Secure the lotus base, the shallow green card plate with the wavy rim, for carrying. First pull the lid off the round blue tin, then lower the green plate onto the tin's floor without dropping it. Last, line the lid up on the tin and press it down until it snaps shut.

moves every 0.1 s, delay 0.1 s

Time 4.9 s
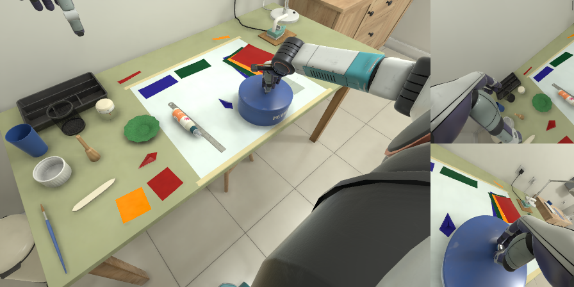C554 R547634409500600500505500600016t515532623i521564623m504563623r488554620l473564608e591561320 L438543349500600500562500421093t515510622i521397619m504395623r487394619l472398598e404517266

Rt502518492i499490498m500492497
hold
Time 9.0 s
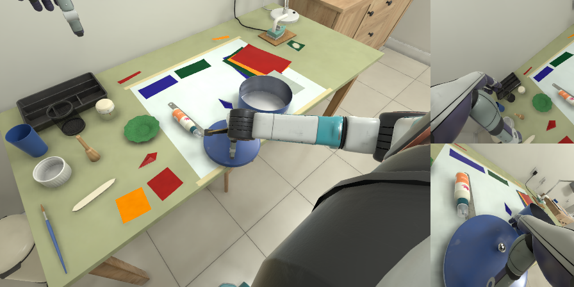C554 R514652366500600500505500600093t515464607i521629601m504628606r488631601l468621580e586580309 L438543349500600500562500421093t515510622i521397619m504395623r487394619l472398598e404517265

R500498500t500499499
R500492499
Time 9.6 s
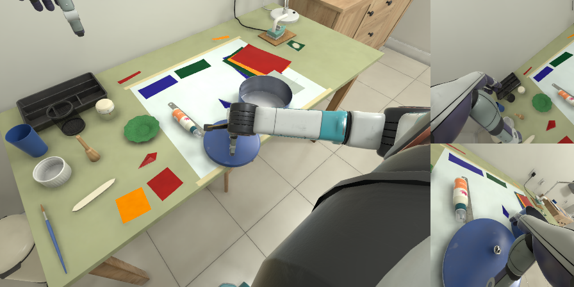C554 R513643367500600500505500600093t515463605i521630599m504632603r488632599l468624576e588575312 L438543349500600500562500421093t515510622i521397619m504395623r487394619l472398598e404517265

R467469505e476509513
R457482506e462520511
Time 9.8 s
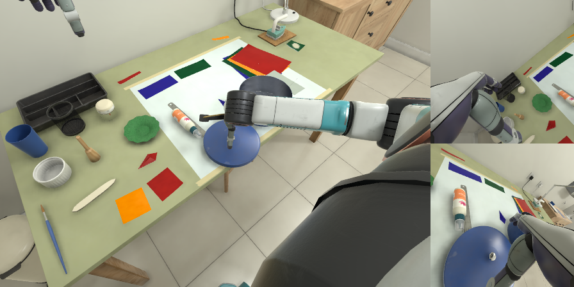C554 R508636367500600500505500600093t515463605i521630599m504632603r488632599l468624576e583577315 L438543349500600500562500421093t515510622i521397619m504395623r487394619l472398598e404517265

R452492508e454523510
R450498509e451520509
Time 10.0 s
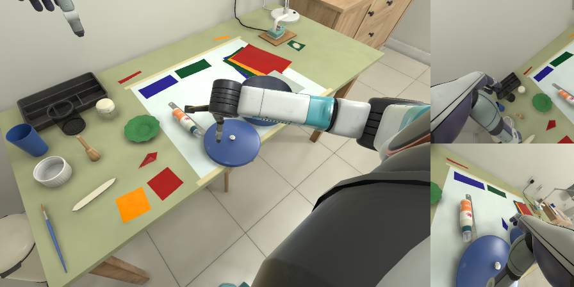C554 R498633369500600500505500600093t515463605i521630599m504632603r488632599l468624576e573582317 L438543349500600500562500421093t515510622i521397619m504395623r487394619l472398598e404517266

R450499509
R450499508
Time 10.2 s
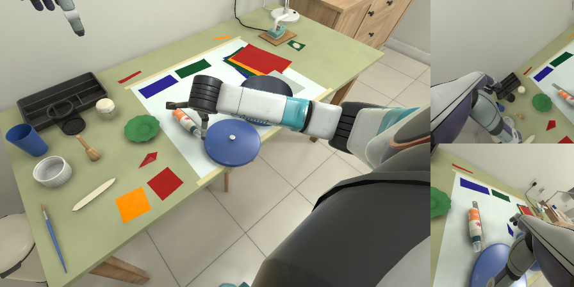C554 R487632372500600500505500600093t515463605i521630599m504632603r488632599l468624576e562586319 L438543349500600500562500421093t515510622i521397619m504395623r487394619l472398598e404517265

R450500508
R450500508
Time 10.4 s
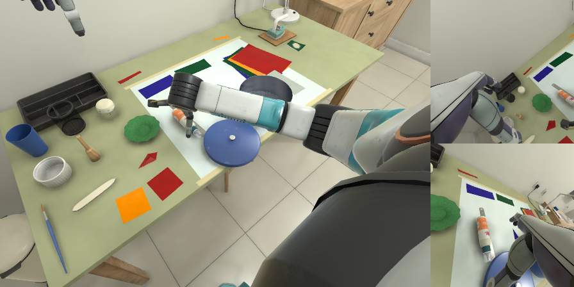C554 R476632374500600500505500600093t515463605i521630599m504632603r488632599l468624576e550588321 L438543349500600500562500421093t515510622i521397619m504395623r487394619l472398598e404517266

R449499508 L500500499
R450499507
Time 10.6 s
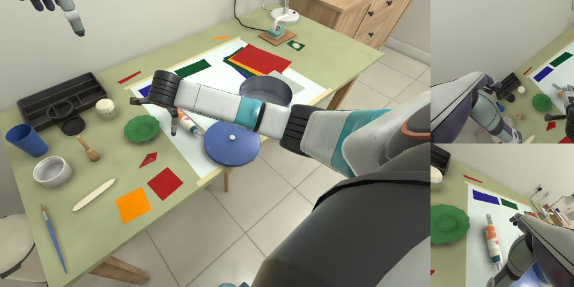C554 R465633376500600500505500600093t515463605i521630599m504632603r488632599l468624576e538588321 L438543349500600500562500421093t515510622i521397619m504395623r487394619l472398598e404517265

R450499508
R450501508e448488501
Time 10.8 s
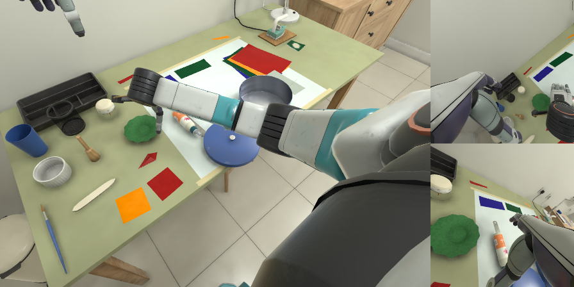C554 R453632378501600500505500600093t515463605i521630599m504632603r488632599l468624576e526587322 L438543349500600500562500421093t515510622i521397619m504395623r487394619l472398598e404517265

R452504508e449485499
R461514507
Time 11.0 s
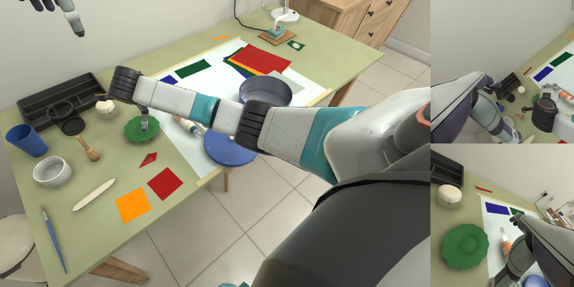C554 R442633380501600500505500600093t515463605i521630599m504632603r488632599l468624576e515583322 L438543348500600500562500421093t515510622i521397619m504395623r487394619l472398598e404517265

R472524505
R486524502
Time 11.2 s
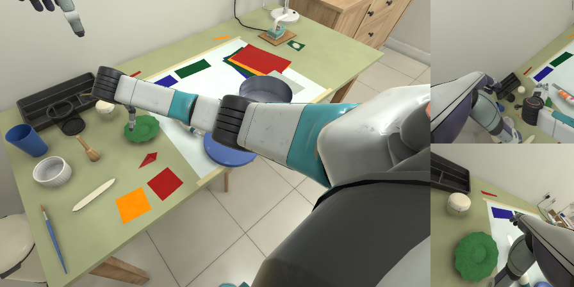C554 R434637381501600499505500600093t515463605i521630599m504632603r488632599l468624576e506581320 L438543348500600500562500421093t515510622i521397619m504395623r487394619l472398598e404517265

R496517501
R501510500
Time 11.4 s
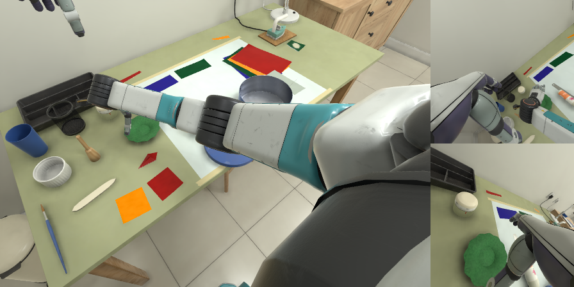C554 R432642382501600500505500600093t515463605i521630599m504632603r488632599l468624576e503581319 L438543348500600500562500421093t515510622i521397619m504395623r487394619l472398598e404517265

R501505499
hold
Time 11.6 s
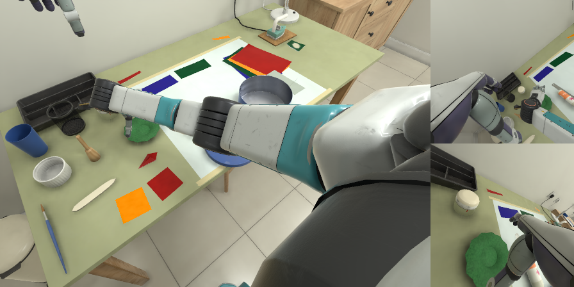C554 R432643382500600500505500600093t515463605i521630599m504632603r488632599l468624576e503581318 L438543348500600500562500421093t515510622i521397619m504395623r487394619l472398598e404517265

R500500500
hold
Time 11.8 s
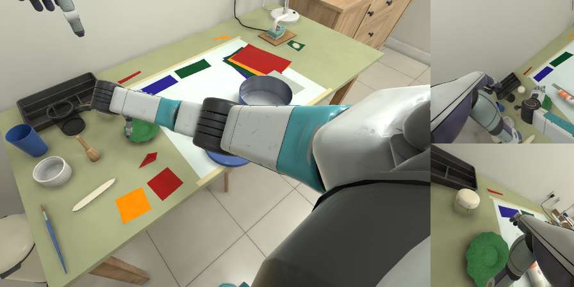C554 R432644382500600500505500600093t515463605i521630599m504632603r488632599l468624576e503581318 L438543349500600500562500421093t515510622i521397619m504395623r487394619l472398598e404517265

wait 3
R501499500
hold
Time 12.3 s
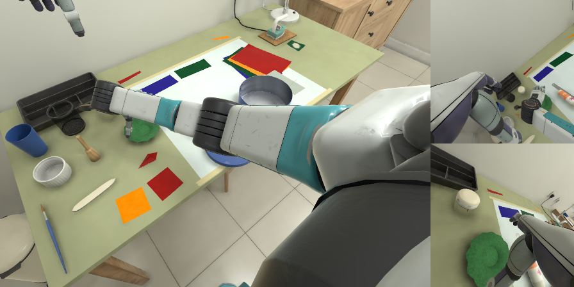C554 R432644382500600500505500600093t515463605i521630599m504632603r488632599l468624576e503581318 L438543349500600500562500421093t515510622i521397619m504395623r487394619l472398598e404517265

hold
hold
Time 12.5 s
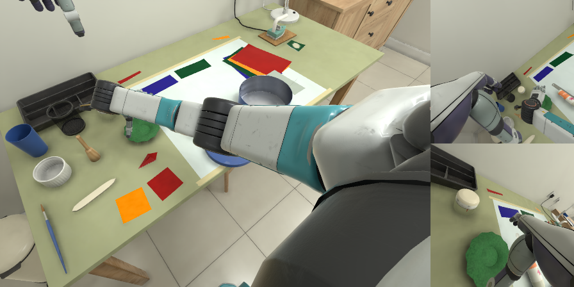C554 R432644382500600500505500600093t515463605i521630599m504632603r488632599l468624576e503581318 L438543349500600500562500421093t515510622i521397619m504395623r487394619l472398598e404517265

R501504500t500501501i500498501m500499500r500499502l501499502
R502510500t500504503i500497502m500498501
